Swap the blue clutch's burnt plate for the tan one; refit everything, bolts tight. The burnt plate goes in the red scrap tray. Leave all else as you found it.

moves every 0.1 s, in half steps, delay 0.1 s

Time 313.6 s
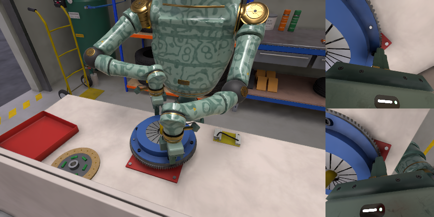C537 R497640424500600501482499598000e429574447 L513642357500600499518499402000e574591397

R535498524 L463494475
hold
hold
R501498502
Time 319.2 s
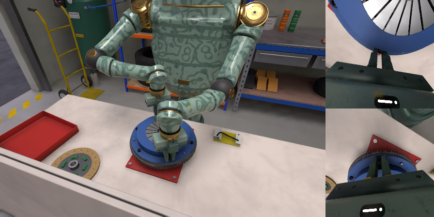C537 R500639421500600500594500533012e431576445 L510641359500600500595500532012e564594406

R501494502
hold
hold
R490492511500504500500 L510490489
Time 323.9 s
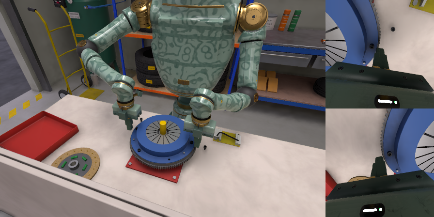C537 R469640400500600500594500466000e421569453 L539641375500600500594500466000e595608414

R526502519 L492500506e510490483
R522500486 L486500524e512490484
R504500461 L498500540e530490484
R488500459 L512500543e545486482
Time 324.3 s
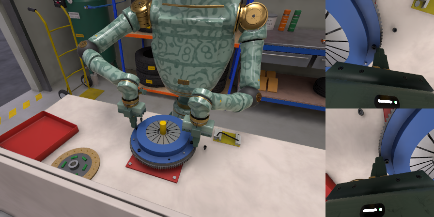C537 R473640403500600500594500467000e422570453 L537641377500600499594499467000e597606411

R489500490 L508502503503500501500e523486479
R498502540 L502502455
R507500536 L492498467
R515498495500500500500 L485498511
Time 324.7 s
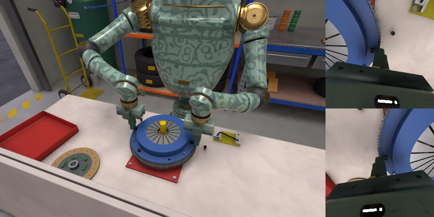C537 R472640403500600500594500467000e421570454 L539642376500600500594499467000e602603407

R505500463 L497500538
R490500458 L512500541
R493500499 L508500503
R501500546 L501500458e487494490
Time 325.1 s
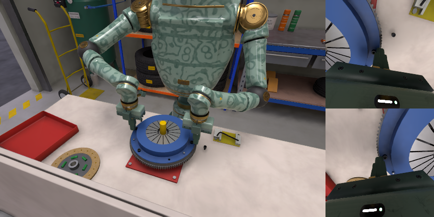C537 R472640399499600501594501467000e423570451 L538641381501600499594499467000e603604408

R510500537 L492498467
R515498493 L484498509
R503500462 L497500538
R490500458 L512500541
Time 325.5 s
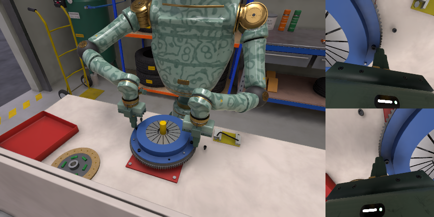C537 R473640403500600500594500467000e422570453 L537641377501600500594499467000e601603407

R493500499 L508502503
R501500546 L501502458
R509500535 L492498467
R515500493 L486498508e486504504
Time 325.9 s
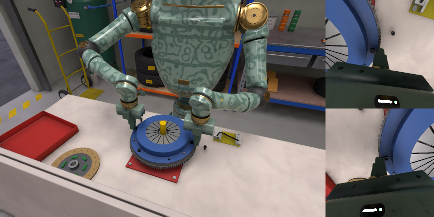C537 R472640403500600500594500467000e421569453 L539642377500600500594499467000e602603406

R504500461 L497500538e504512518
R490498458 L512500543e519510518
R493498499 L508500503e510502502
R501500546 L501500458e490492487
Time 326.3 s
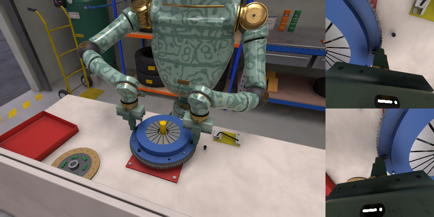C537 R472640399499600501594501467000e423570451 L539641381501600499594499467000e603604408

R509500535 L492498467
R515498493 L484498509
R503500462 L497500538
R490500458 L512500543
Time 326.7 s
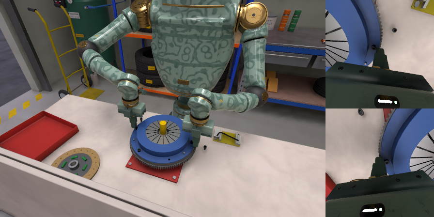C537 R473640403500600500594500467000e422570453 L537641377500600500594499467000e600603407

R494500501 L509502505
R501500546 L501502458
R510500537 L492498467e481496491
R515500493 L486498508
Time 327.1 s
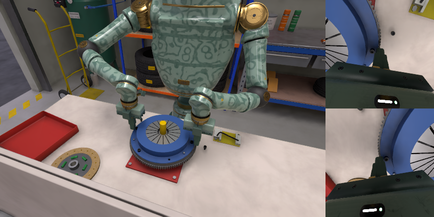C537 R472640403500600500594500467000e421569453 L539642377500600500594500467000e602603407

R503500462 L497500538
R490498458 L512500543
R493498499 L509500505
R501500546 L501500458
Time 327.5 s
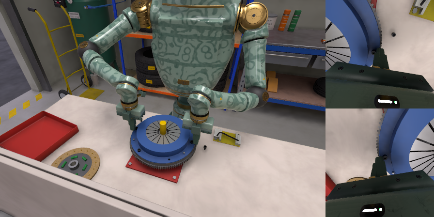C537 R472640399499600501594501467000e423569451 L539641381501600499594499467000e603604408

R509500535 L491498465
R515500493 L484500509
R504500461 L497500538e504512518
R489498455 L513500544e519512522
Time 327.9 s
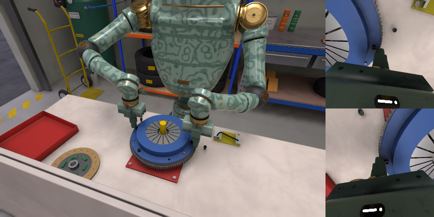C537 R473640403500600500594500467000e422570453 L537641377501600500594499467000e601603406

R483496477 L510498509e511502506
R481496506 L506498460e496492486
R485498515 L504496459
L502498484
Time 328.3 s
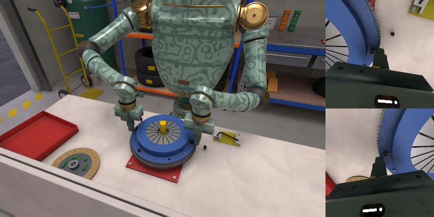C537 R470640399500600501594500467000e422569452 L539641377500600500594500467000e602603407

R501498502
hold
R502500504
R509502525 L497500497
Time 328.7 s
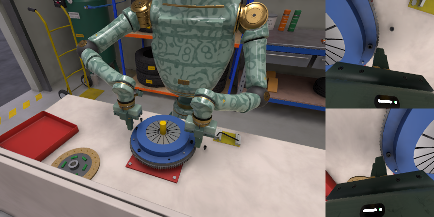C537 R469639400500600500594500467000e421569453 L540641375500600500594500467000e602603407

R518502540 L494502496
R522500521 L487502510
R520500487 L484500527
R504500461 L496500541500502500500
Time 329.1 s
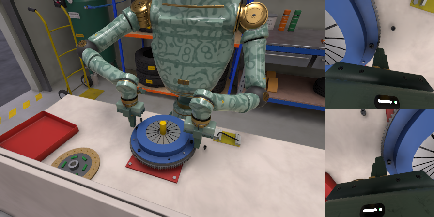C537 R472640405500600500594500467000e421569454 L538641375500600500594500467000e601603407

R490500458 L512500541
R494500501 L509500505
R501500546 L501500458e487494490
R510500537 L490498467
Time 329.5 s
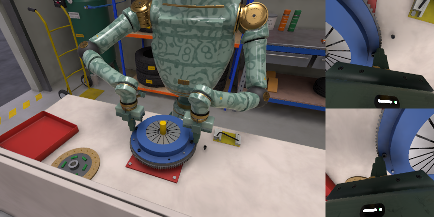C537 R472640400500600501594500467000e423569451 L539641380500600500594499466000e603604408

R515498493 L484500509
R503500462 L499500538
R490500458 L512500543
R494500501 L508500503
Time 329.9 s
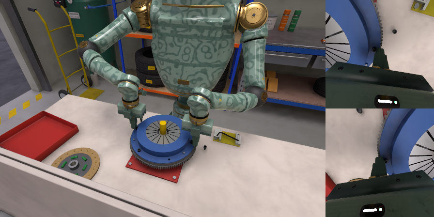C537 R473640401499600501594501467000e423569452 L538641378501600499594499466000e601604408

R501500546 L500500456
R509500535 L491500465
R514500492 L484500509e485506507
R503500462 L497500538e504512518
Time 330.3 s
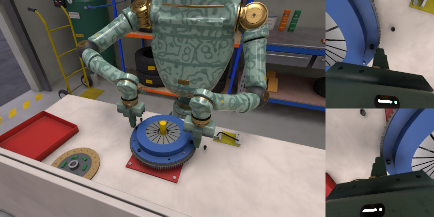C537 R472640405500600500594500467000e421569454 L538641376501600500594499466000e601603406

R490498458 L512500543e522510519
R494498501 L509500505e511502504
R503498545 L501500458e490492487
R509500535 L491498465
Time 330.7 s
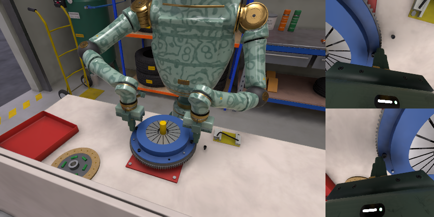C537 R472640400500600500594500467000e423569451 L539641380500600500594499466000e602604409

R515500493 L484498509
R503500463 L498500540
R488498459 L512500543
R493500499 L508500503
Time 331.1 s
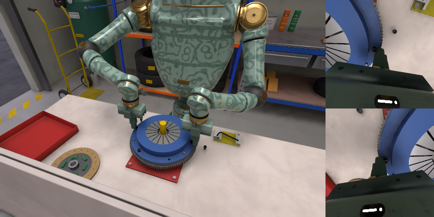C537 R473640401499600501594501467000e423569452 L538641378501600499594499466000e601604408

R503500545 L500500456
R508500533 L492500467e482496493
R516498497 L484498507
R513498485 L488500516
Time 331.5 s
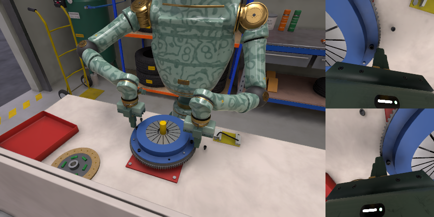C537 R472640405500600500594500467000e421569454 L538641375501600500594500466000e600603407

R506500493 L497500508
hold
hold
hold
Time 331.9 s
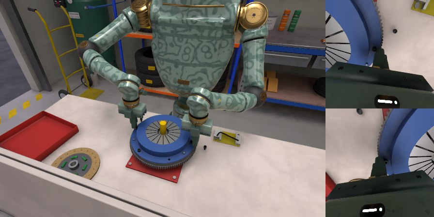C537 R473640403499600501594501467000e422569452 L537641377501600499594499466000e600604408

R498500475 L505500526
R487500462 L513500540
R492500501499500498500 L510500502
R501498546 L500500456
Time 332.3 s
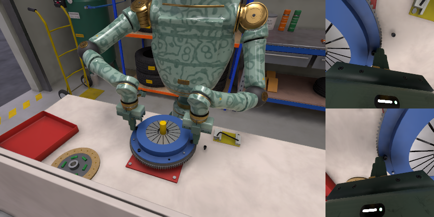C537 R472640399499600501594501467000e423569450 L538641381501600499594499466000e602604409

R508500533 L490498467
R515500493 L484498509
R504500461 L499500538e506512517
R486498454500494500500 L517500547501508502500e523514523
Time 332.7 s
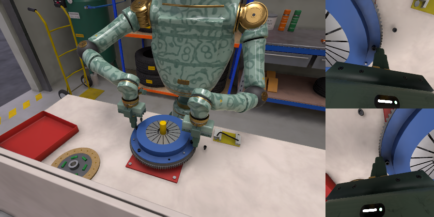C537 R473640403500600500594500467000e422570453 L537641377501600500594499466000e600603407

R477496473499462498500 L525498532503548501500e533506514
R469494499500426500500 L532496503502590499500e531496501
R477496521500408500500 L522496481502612499500e518492492
R493500529500404500526 L506498473502618499526e501492487
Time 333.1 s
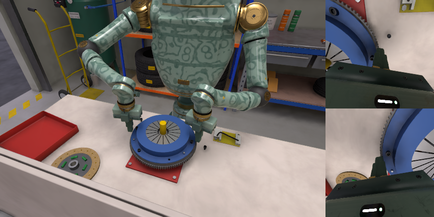C537 R469639398500600500600500493000e422569452 L542641382500600500578500437000e606604410

R511500524500404500500 L491500475500618500500e487494486
R521500513501404502500 L481500487500618500500e482496488
R528500503501404502500 L476500500500618500500e478496490
R530500493500410500500 L473498508500610500500e477496493
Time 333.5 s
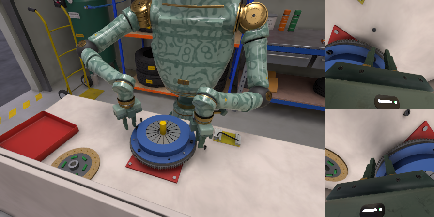C537 R470639402500600500580500560026e421569454 L541641378500600500502500400026e604603407

R526500490500444500500 L474500511500568500500
R521498493500480500500 L480498509500526500500
R512498497 L487498506
R505500498500500500474 L495500502498500501474
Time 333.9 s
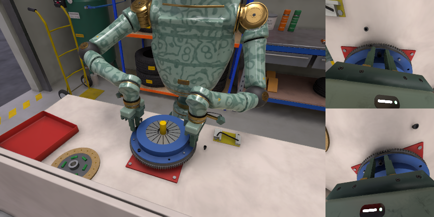C537 R475639401500600500548500588026e424571451 L535641379500600500452500412026e600603406

R500500500
L502500499500498500500
hold
R500500500500494500500 L501500502500494500500
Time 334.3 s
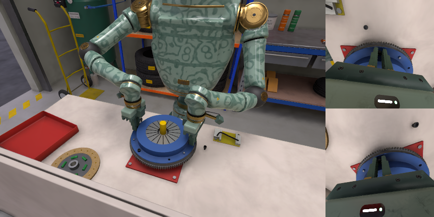C537 R476639401500600500548500588012e424571450 L535641379500600500452500412012e600603406

R500500500500464500500 L501500502500464500500
R499498498500436500500 L501498502500436500500
R499492498500450500500 L501492502500450500500e498502501
R500486500 L501488502
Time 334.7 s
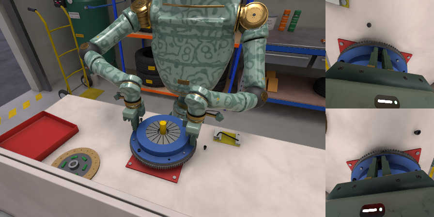C537 R476639400500600500525500597012e424571450 L535641380500600500475500403012e600603406

L501490502
hold
L500500500500500500500
L500500500
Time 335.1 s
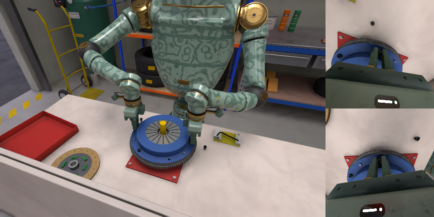C537 R476638400500600500517500599012e424570450 L535639380500600500483500401012e600603406

R498496501 L503498501
R487490506500506500500 L517490503500506500500e523488488
R473488512500514500500 L537486505500512500500e546480481
R444504523500526500500 L568500511500524500500
R418526532500536500500 L597522520502534499500
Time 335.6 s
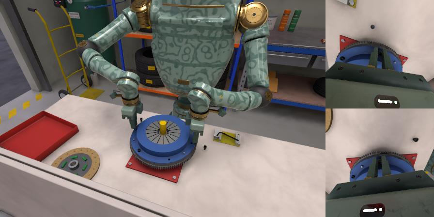C537 R473636401500600500522500598012e422568452 L539638380500600500479500402012e605601404

R411548535500538500500 L603544530502538499500
R422562531500534500500 L592558535500534500500
R452564519501522502500 L560566526499524498500
R479558507 L527564512499512498500
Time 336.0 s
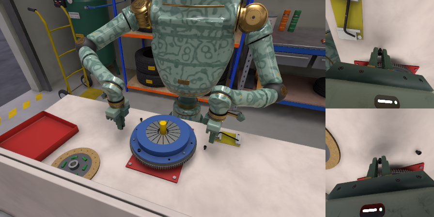C537 R455646408501600500546500589012e416569465 L559646386499600500455500411012e624602414

R495542502 L508548503
R500526500 L501530502
R501510502 L500512500
hold
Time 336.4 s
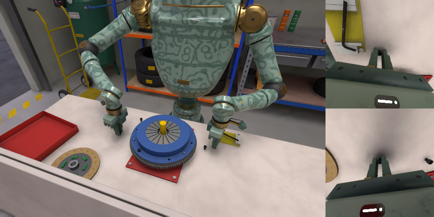C537 R453655408500600500550500587012e417573466 L562656388500600500450500413012e627603420

R500502500
R500502500500500500500
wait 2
R500500500
R501498502500500500512 L500500500500500500512
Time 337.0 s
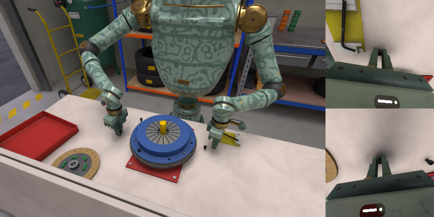C537 R453655408500600500549500587012e417573466 L562657388500600500450500413012e627603420

hold
hold
hold
R500496500 L501494502
R499474498 L499472503e500500496
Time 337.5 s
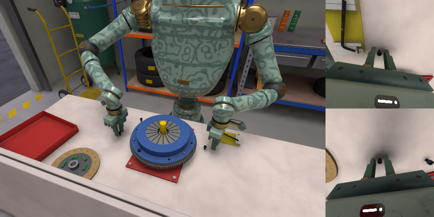C537 R453655409500600500549500587024e417573466 L562657388500600500450500413024e627603420

R500450491500502500500 L496450511500502500500e500496489
R505446452500508500500 L478444543500510500500e491498491
R509456413500514500476 L459452580500520500476e479506496
R518468389500518500500 L443466598502526499500e460516498
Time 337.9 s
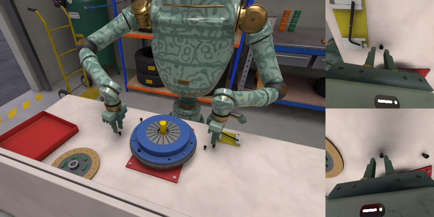C537 R453647405500600500552500586024e416570464 L560648391500600499448499415024e627603418

R529476384500522500500 L432476598502528499500
R537480383498522501500 L416480588500528500500e424504462
R546484387498522501500 L409484571500528500500e411490439
R563486402498522501500 L420492542501522497500e416480439
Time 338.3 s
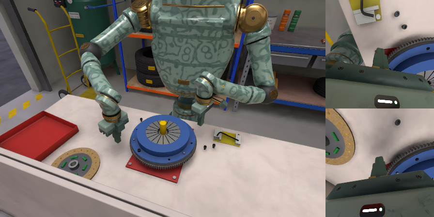C537 R459642381500600500563500577000e428570444 L545642411499600499432499427000e615606415

R580490420498522501500 L438496519502514499500e433484462
R578492450498518501500 L466496507
R562496472498512501500 L488498503
R535498489
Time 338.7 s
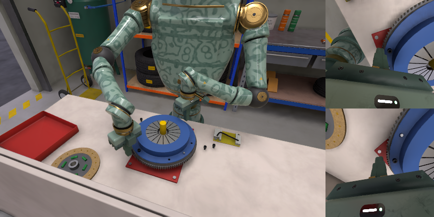C537 R474639364500600501574499567000e446569429 L532641417500600500424500435000e601603406

L498500501500502500500
hold
L501500502500500500500
hold
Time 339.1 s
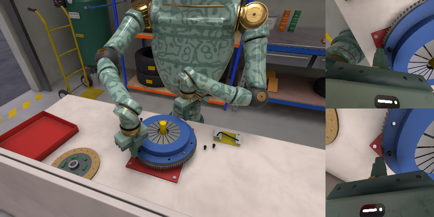C537 R479639363500600500576500565000e449569427 L531641417500600500423500436000e601603406

hold
R487502521 L516500482
R479504540 L527500466
R498504534 L506500473500498500500
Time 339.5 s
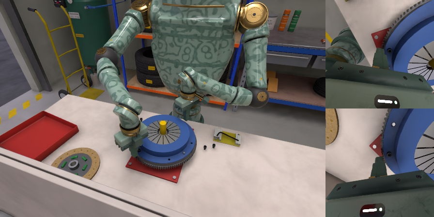C537 R478639364500600500576500565000e447569429 L533641415500600500424500435000e603602406

R525500511 L477500493
R537500484 L463500516
R533500470 L472500530
R500500491 L504500509e506506508
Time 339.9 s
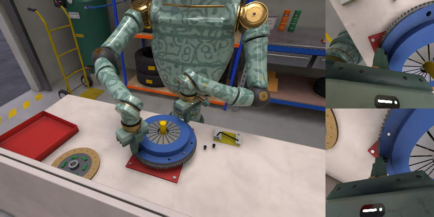C537 R479640367499600500576501565000e446570430 L531641414501600500424501435000e601602405

R464500523 L539500478e546500506
R471500528 L525498478
R514498511 L487498495
R537500484 L465500515
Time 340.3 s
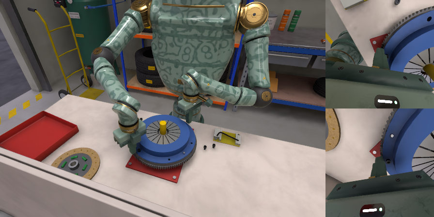C537 R477640368500600500576500565000e444570431 L534641412500600500424500435000e605602406

R534500469 L471500528
R500500491 L503500507
R464500523 L539500480
R469500529 L523500479
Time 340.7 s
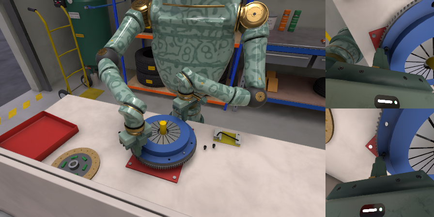C537 R481640365500600500576500565000e448570428 L531641415501600500424500435000e600602405

R514498511 L485500496e488506503
R535500485 L465500515e462510508
R532500468 L471500528
R500500491 L506500508
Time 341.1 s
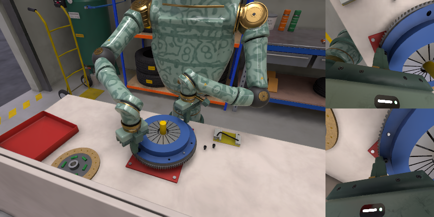C537 R479640367499600500576501565000e446570430 L531641414501600500424501435000e601602405

R464500523 L539500480
R473500527 L523498479
R514498511 L486498493
R537500484 L465500515
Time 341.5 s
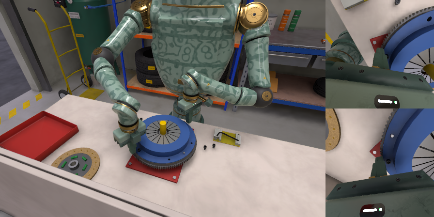C537 R477640368500600500576500565000e444570431 L534641412500600500424500435000e605602405

R534500467 L471500528e465510511
R502500490 L503500507
R464502523 L539500480
R469500529 L523500479
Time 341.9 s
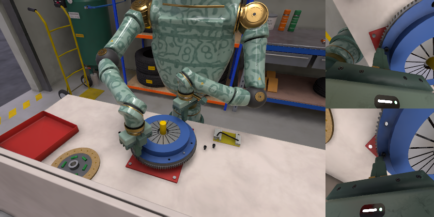C537 R481640365500600500576500565000e448570428 L531641415501600500424500435000e600602406

R512498512 L484500494
R537500484 L465500515
R534502467 L472500530
R501500493 L503500507e506506508
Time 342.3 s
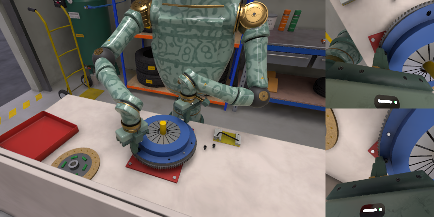C537 R479640367499600500576501565000e446570430 L531641414501600500424501435000e601602405

R463500525 L539500478
R471500528 L525498478
R514498511 L487498495
R537500484 L465500515
